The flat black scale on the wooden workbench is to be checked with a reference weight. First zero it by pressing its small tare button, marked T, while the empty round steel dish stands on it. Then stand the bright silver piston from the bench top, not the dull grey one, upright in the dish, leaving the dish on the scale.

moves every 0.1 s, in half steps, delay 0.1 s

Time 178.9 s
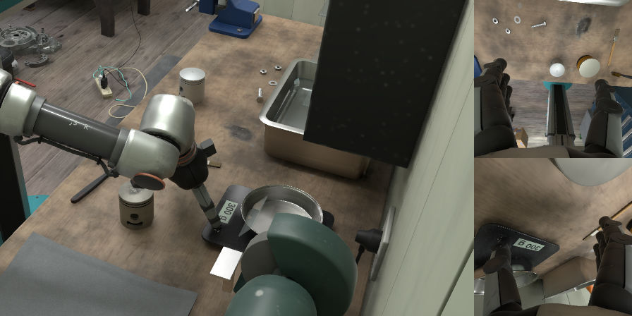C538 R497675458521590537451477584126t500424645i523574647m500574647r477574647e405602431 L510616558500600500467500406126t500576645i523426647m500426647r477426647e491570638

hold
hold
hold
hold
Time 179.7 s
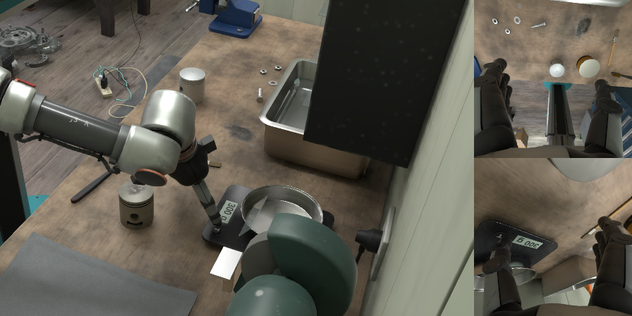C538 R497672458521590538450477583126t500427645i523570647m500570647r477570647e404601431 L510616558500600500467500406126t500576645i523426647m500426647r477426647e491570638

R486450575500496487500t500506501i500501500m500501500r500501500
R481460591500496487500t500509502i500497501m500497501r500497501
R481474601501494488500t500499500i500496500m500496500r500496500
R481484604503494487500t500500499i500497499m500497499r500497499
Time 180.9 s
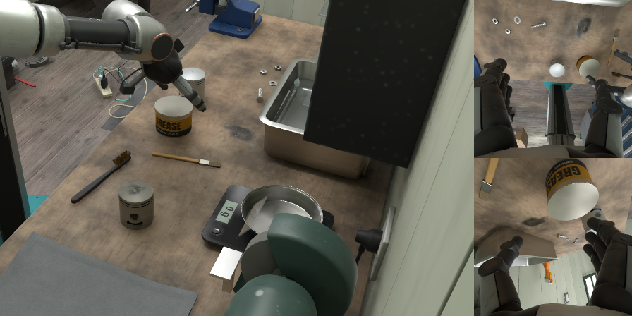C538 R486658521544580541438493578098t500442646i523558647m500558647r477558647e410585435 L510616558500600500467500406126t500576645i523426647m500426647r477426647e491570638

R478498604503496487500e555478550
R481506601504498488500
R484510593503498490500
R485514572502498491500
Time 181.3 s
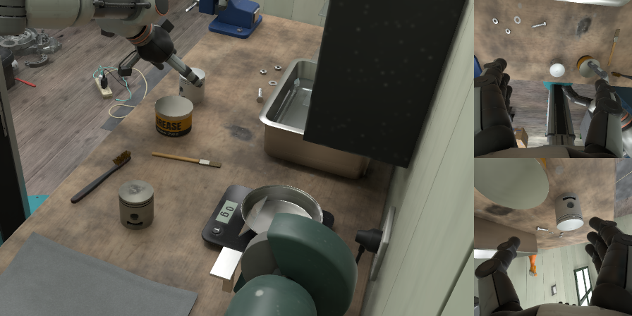C538 R482658544550575544436498577103t500439645i523560647m500560647r477560647e422581446 L510616558500600500467500406126t500576645i523426647m500426647r477426647e491570638

R489514547502500494500e528526526
R496510522502500497500
R498504506
hold
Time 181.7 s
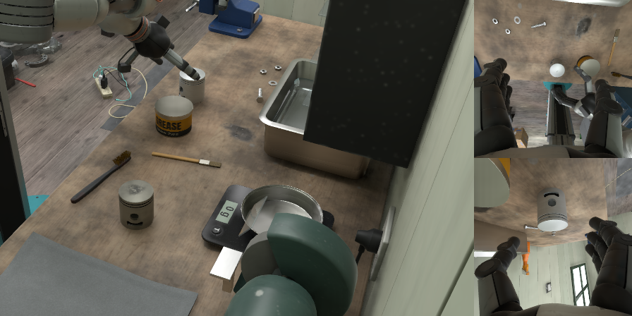C538 R480661553553572545435499576103t500439645i523560647m500560647r477560647e429586452 L510616558500600500467500406126t500576645i523426647m500426647r477426647e491570638

hold
R508520506t500505500i500498500m500498500r500498500
R517540513498500499500t500511500i500492500m500492500r500492500
R525554519t500513500i500489500m500489500r500489500e527540531
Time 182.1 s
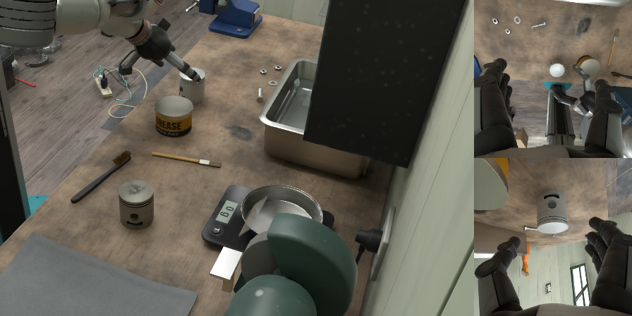C538 R481663553553572545435499576100t500441645i523559647m500559647r477559647e429588453 L510616558500600500467500406126t500576645i523426647m500426647r477426647e491570638

R529556525t500509500i500489500m500489500r500489500e529540535
R524546521t500505500i500489500m500488500r500488500e521536526
R517532513t500503500i500488500m500488500r500488500e512526517
R508516506t500504500i500488500m500488500r500488500e507512508
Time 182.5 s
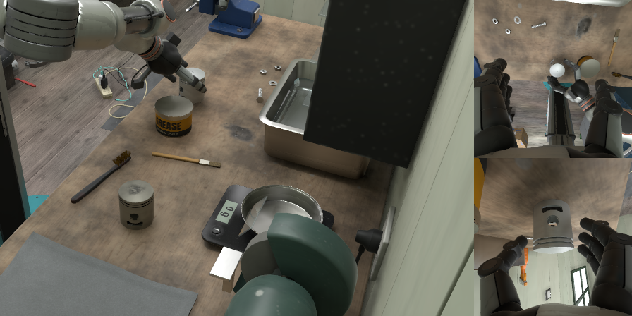C538 R487674558553572545435500576077t500451645i523546647m500545647r477545647e435596459 L510616558500600500467500406126t500576645i523426647m500426647r477426647e491570638

Rt500507500i500488500m500488500r500488500e502504501
Rt500509500i500495500m500495500r500495500
Rt500509500i500495500m500502500r500495500
Rt500511500i500496500r500496500
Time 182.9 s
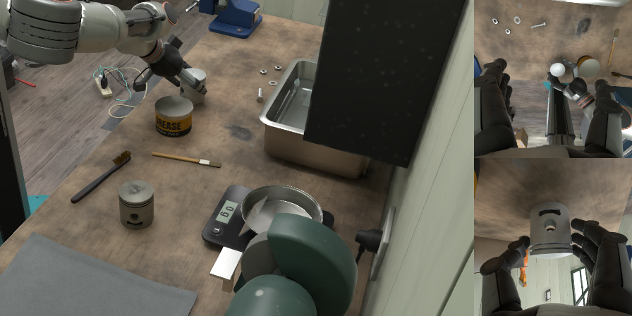C538 R487675558553572545435500576061t500457645i523534647m500535647r477534647e435598460 L510616558500600500467500406126t500576645i523426647m500426647r477426647e491570638

Rt500504499i500497499m500495499r500497499
Rt500513497i500492498m500488498r500492498
Rt500523495i500487497m500483497r500486497
Rt500526494i500487497r500486497
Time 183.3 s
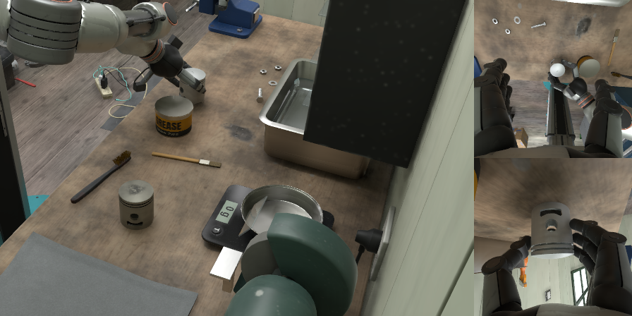C538 R487675558553572545435500576058t500460645i523532646m500535646r477532646e435598460 L510616558500600500467500406126t500576645i523426647m500426647r477426647e491570638

Rt500528493i500485497m500483497r500484497
hold
hold
R502474497500502500500r500485497
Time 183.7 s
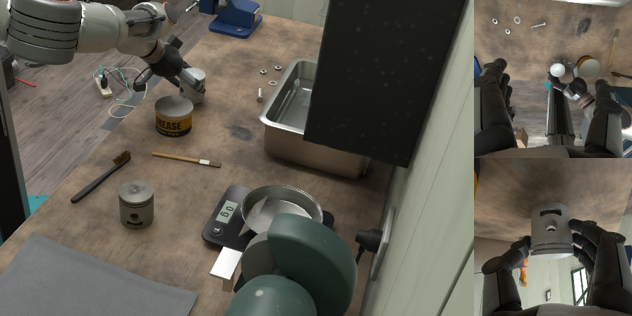C538 R487675558553572545435500576056t500461645i523531646m500535646r477531646e435598460 L510616558500600500467500406126t500576645i523426647m500426647r477426647e491570638

R504448491500506500500e495460494
R508424476498510499500e487442485
R510410460500512500500e475438473
R519418439500516500500e465442463
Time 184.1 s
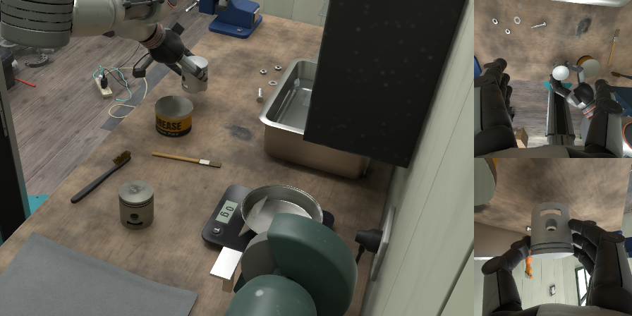C538 R489663555555572541440501580056t500461645i523530646m500535646r477531646e434590458 L510616558500600500467500406126t500576645i523426647m500426647r477426647e491571638

R527438418500520500500e457452457
R533466404499520502500e454474452
R535484398499520502500e454490452
R534498395500520500500e456498456
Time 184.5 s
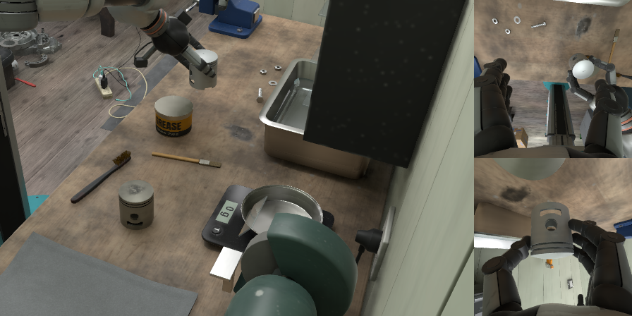C538 R494652536560573533452500587056t500461645i523530646m500535646r477531646e425581449 L510616558500600500467500406126t500576645i523426647m500426647r477426647e491570638

R534504395500520500500e459504461
R534504395500520500500e463506467
R534506395500520500500e465506471
R534506395500520500500e468510473
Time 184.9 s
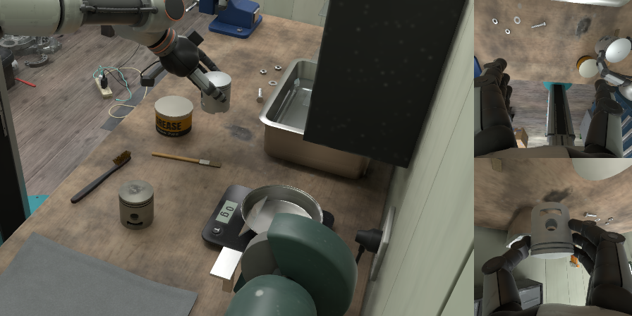C538 R502652513564573524465500594056t500461645i523530646m500535646r477531646e416581440 L510616558500600500467500406126t500576645i523426647m500426647r477426647e491570638

R536504397499520502500e473506479
R536504397499522502500e478506483
R534504395498522499500e479510484
R533504397498520499500e483510487
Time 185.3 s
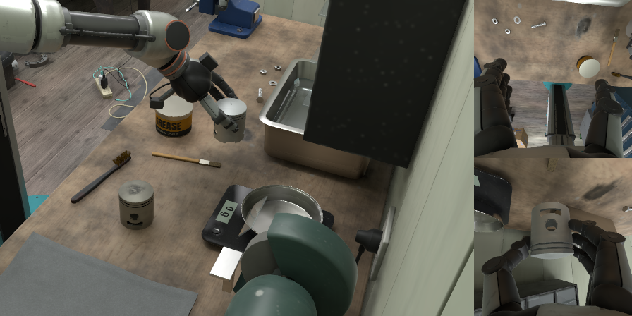C538 R510654490567573513480500598056t500461645i523530646m500535646r477531646e410583435 L510616558500600500467500406126t500576645i523426647m500426647r477426647e491570638

R534504395500520500500e486512489
R534504395500520500500e490512493
R534504395500520500500
R534504400500520500500
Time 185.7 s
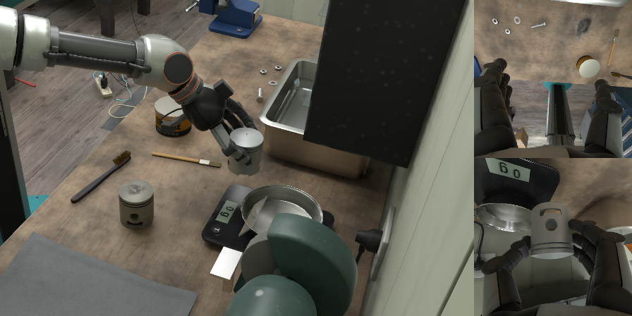C538 R518655467568574503495500600056t500461645i523530646m500535646r477531646e406586433 L510616558500600500467500406126t500576645i523426647m500426647r477426647e491570638

R532504406500520500500
R527502425498516499500i500487498
R519500449498510499500
R508500476
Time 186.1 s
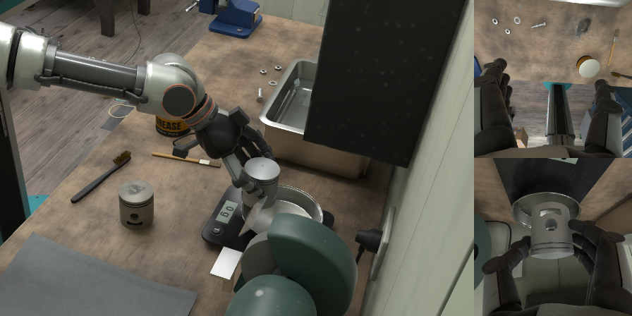C538 R524656448567574495508500600056t500461645i523530646m500535647r477531646e407590433 L510616558500600500467500406126t500576645i523426647m500426647r477426647e491570638

R500500493
R500498500
hold
R504500501
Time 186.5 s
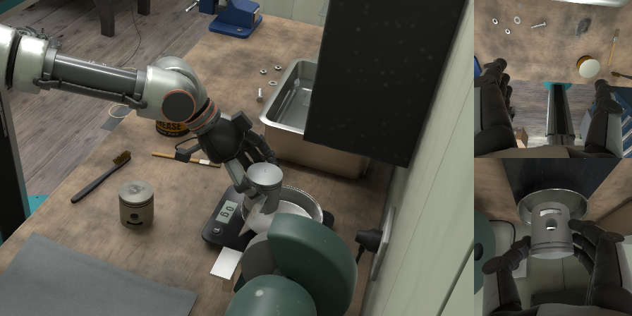C538 R525656446567574494509500600056t500461645i523530647m500535647r477531646e407591433 L510616558500600500467500406126t500576645i523426647m500426647r477426647e491571638

R518512499
R534528498
R541540499
R537546498
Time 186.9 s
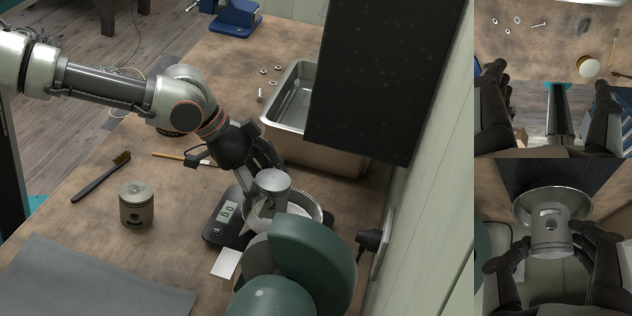C538 R530660446567574494508500600056t500461645i523530647m500535647r477531646e411594435 L510616558500600500467500406126t500576645i523426647m500426647r477426647e491571638

R524538498
R512524501
R503510500
hold
